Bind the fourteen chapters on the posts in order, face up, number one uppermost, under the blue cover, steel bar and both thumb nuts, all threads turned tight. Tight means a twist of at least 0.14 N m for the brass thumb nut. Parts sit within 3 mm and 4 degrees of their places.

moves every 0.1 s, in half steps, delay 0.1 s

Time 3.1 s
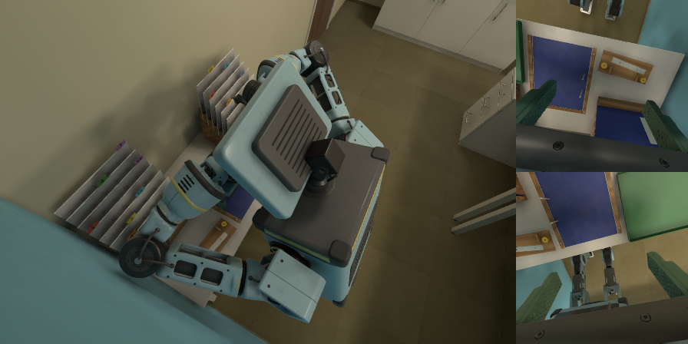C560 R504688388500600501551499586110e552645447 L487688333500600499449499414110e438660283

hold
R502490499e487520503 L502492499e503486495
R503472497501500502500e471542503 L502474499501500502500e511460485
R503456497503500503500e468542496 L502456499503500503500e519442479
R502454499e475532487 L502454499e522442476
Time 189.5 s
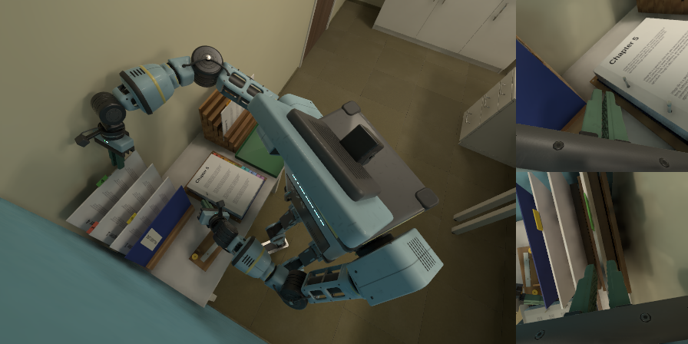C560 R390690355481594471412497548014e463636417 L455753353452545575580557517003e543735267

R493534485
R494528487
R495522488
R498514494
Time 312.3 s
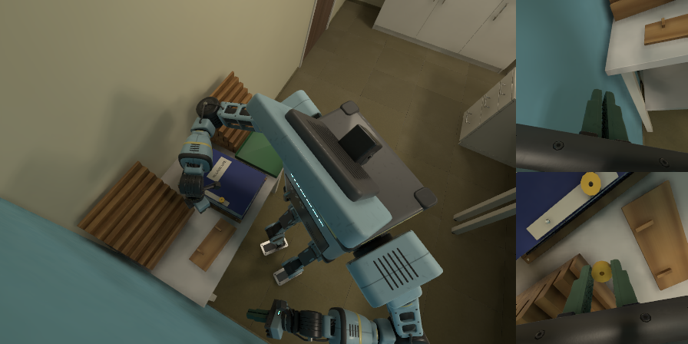C560 R452751350500600500564500423024e465689429 L503753250411544513539557572003e628729236

R509504582
R507506563
R504506541
R500504521
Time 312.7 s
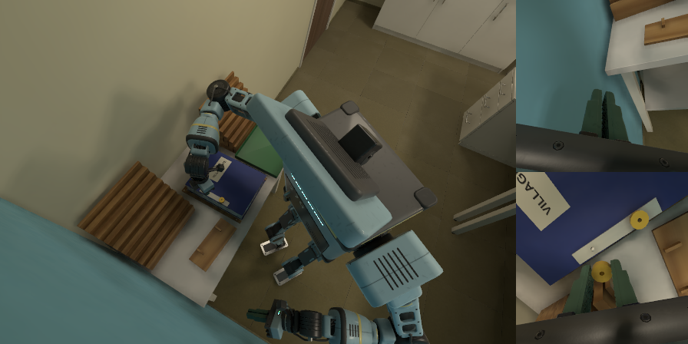C560 R454751366500600500564500423024e473684441 L503753250411544513539557572003e628729236

hold
R500500500
hold
hold
R500510500
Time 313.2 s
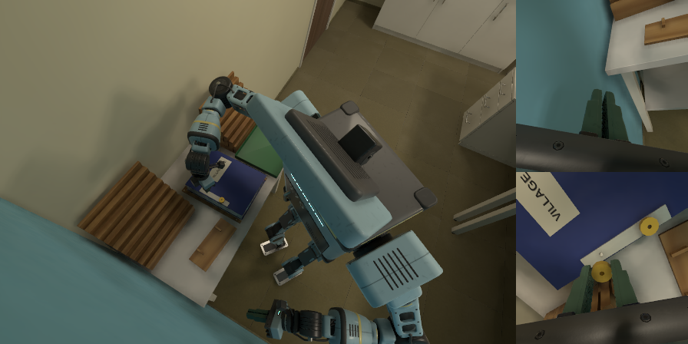C560 R454752368500600500564500423024e473684441 L503753250411544513539557572003e628729236

R500520500
R501524502
R501526502
R500528500500500503500
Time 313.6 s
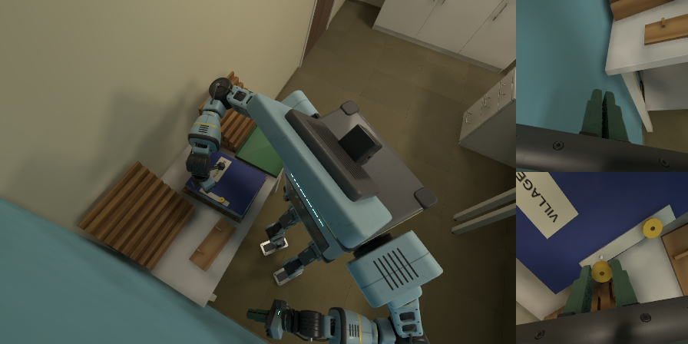C560 R454756368500600500564500423024e473686441 L503753250411544513539557572003e628729236

R500528500
R500524500
R500520500
R500512500
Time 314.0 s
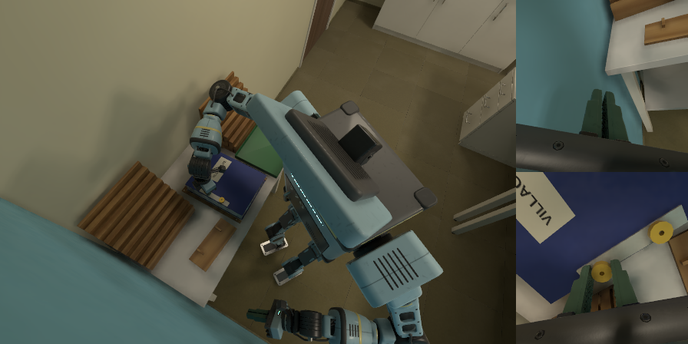C560 R454761368499600500564500423024e473687440 L503753250411544513539557572003e628729236

hold
hold
R500502500499544498500e499498498
R500502500499590498500
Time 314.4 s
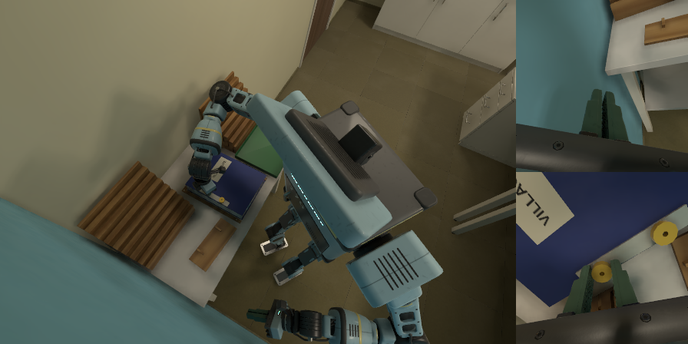C560 R454762368499600500560500420024e473688440 L503753250411544513539557572003e628729236

R500502500500606500500
R500502500500608500500
R500502500500608500500
R500502500500608500500
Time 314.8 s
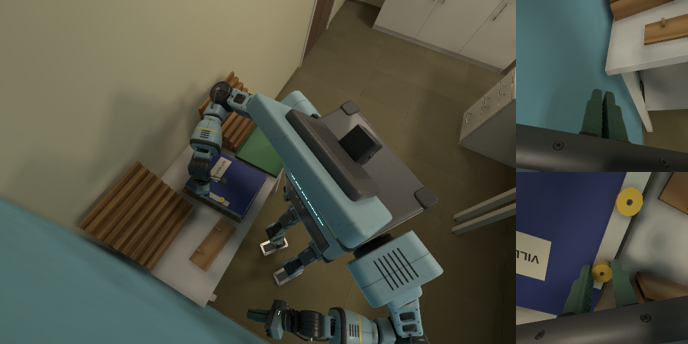C560 R454762368500600500486500401024e474689440 L503753250411544513539557572003e628729236

R500502500500608500500e501502502
R501502502500608500500
R501502502500608500500
R501502502500610500500
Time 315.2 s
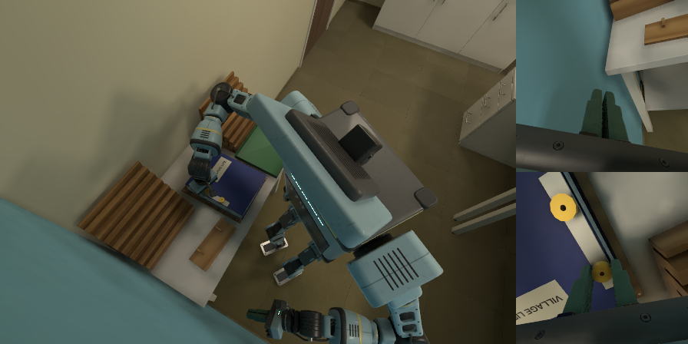C560 R454762368500600500418500442024e475690440 L503753250411544513539557572003e628729236

R501502502500608500500
R501502502500608500500
R501502502500608500500
R501502502500608500500
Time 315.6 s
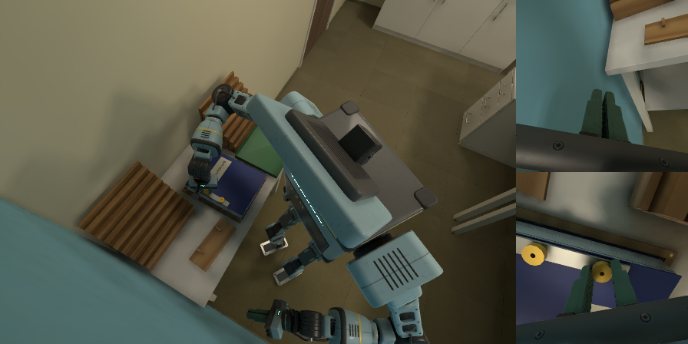C560 R454763368500600500402500519024e476693441 L503753250411544513539557572003e628729236

R501502502500608500500e501504502
R501502502500608500500
R501502502500610500500
R503502500500608500500
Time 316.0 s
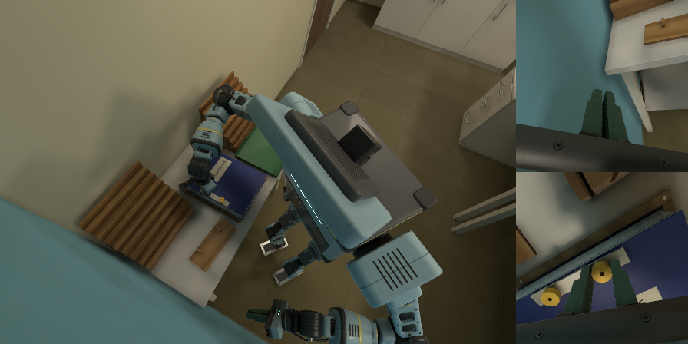C560 R454763368500600500447500585024e476694441 L503753250411544513539557572003e628729236

R503502500500608500500
R503502500500608500500
R503502500500608500500e504506499
R503502500500608500500
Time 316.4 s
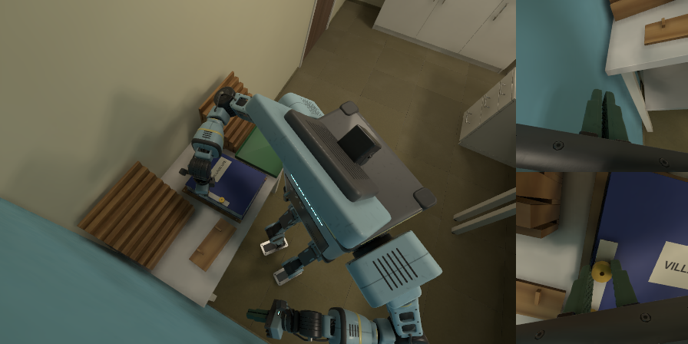C560 R454763368499600500525500597024e477696441 L503753250411544513539557572003e628729236

R503502500499606498500
R503502500499608498500
R503502500500608500500
R503502500500602500500
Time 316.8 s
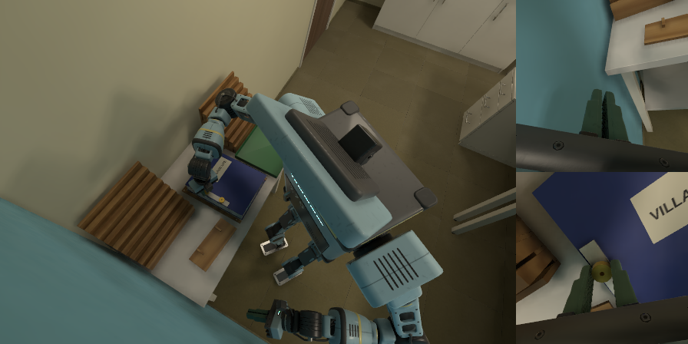C560 R454763368500600500588500548024e479699440 L503753250411544513539557572003e628729236

R503502500500572500500e503504500
R503502500500542500500
R503502500500528500500
R503502500500524500500
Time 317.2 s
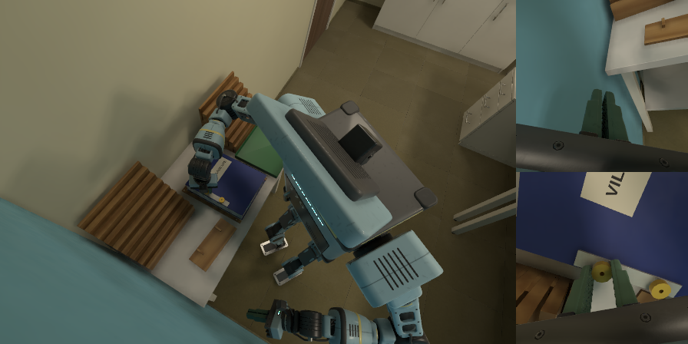C560 R454763368499600500600501503024e479700440 L503753250411544513539557572003e628729236

R503502500500522500500e506512500
R502502499500522500500e516532497
R502500496500522500500e536566487
R502502499500524500500e553588479
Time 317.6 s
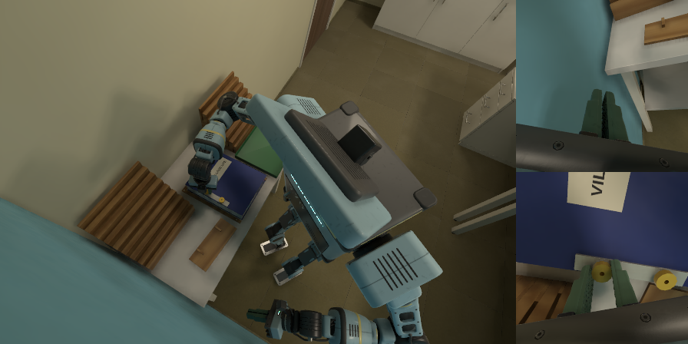C560 R454763368499600500599501486024e483707439 L503753250411544513539557572003e628729236

R503502500499524498500e554582474
R504502502499516498500e535550483
hold
hold
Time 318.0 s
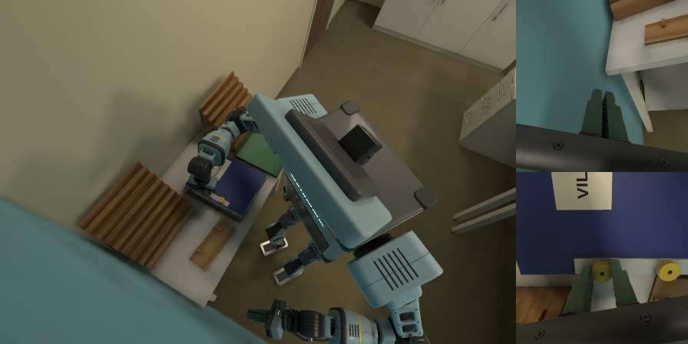C560 R454763368499600500596501472024e491718435 L503753250411544513539557572003e628729236

hold
R500500500500500500500
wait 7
R501502502500454500510
R501502502502408499500
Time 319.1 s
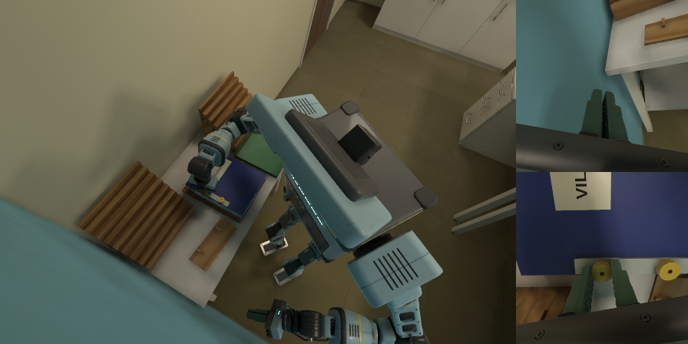C560 R454763368499600500597501476025e490717436 L503753250411544513539557572003e628729236

R500502500500390500500
R500500500499390498500
R500500500500390500500
R500500500500390500500
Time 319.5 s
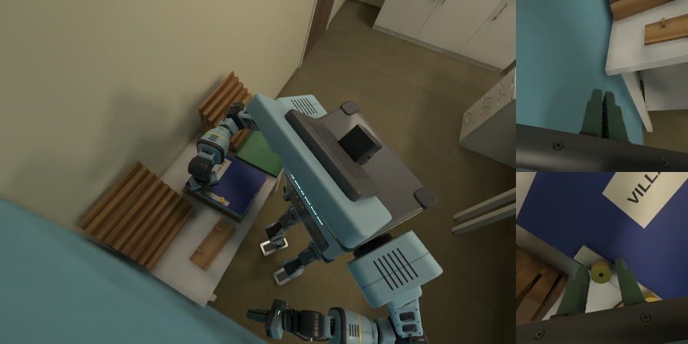C560 R454763368500600500584500554034e486711438 L503753250411544513539557572003e628729236

R502500499500390500500
R500500500500392500500
R500500500500392500500
R500500500500392500500
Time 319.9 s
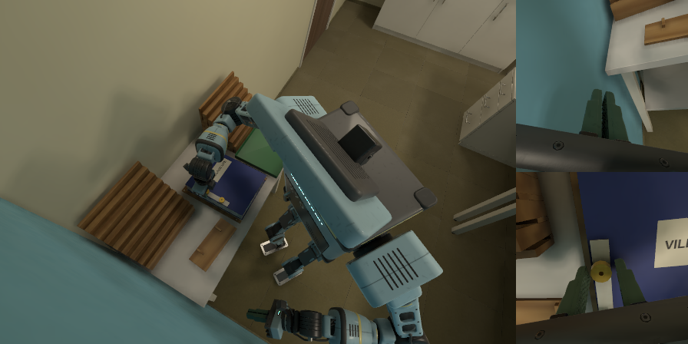C560 R454763368499600500516500599034e483706440 L503753250411544513539557572003e628729236

R500500500500392500500
R499500498502390499500
R499500498502390499500
R500500500500390500500
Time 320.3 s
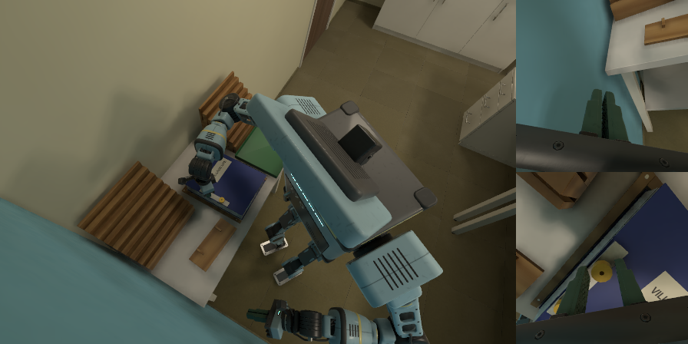C560 R454763368500600500438499578034e481703440 L503753250411544513539557572003e628729236

R501500502500392500500
R500500500500392500500
R499500498500392500500
R500500500500390500500
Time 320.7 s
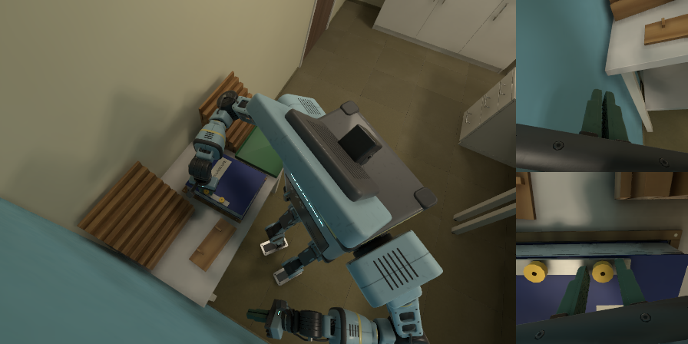C560 R454763368499600500400499508034e479700440 L503753250411544513539557572003e628729236

R500500500502390499500
R500500500502390499500
R500500500500390500500
R498500501500392500500
